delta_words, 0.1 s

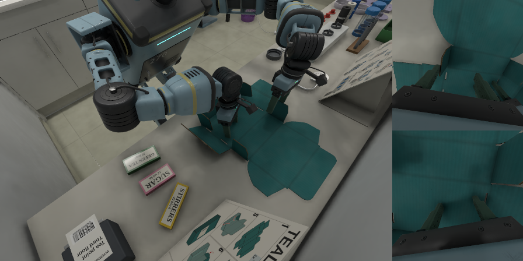R 105 579 429, 16 98 -8, -44 0 -90, 70. L 265 509 474, -11 99 -11, -71 -15 -69, 81. Base. Camera 595, -4 81 58, 100 5 0

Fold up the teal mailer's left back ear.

R down 17 tipleft 1 open 1 L left 14 down 13 near 14 tipnear 4 tipleft 5 close 31 B500500500
